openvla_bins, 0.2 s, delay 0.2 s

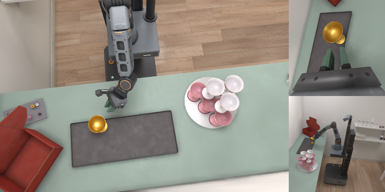R -169 57 1010, -52 65 56, -48 -76 44, 20. Base. Camera 1165, 0 -26 -96

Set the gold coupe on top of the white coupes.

118 131 130 127 130 133 53 128 128 128
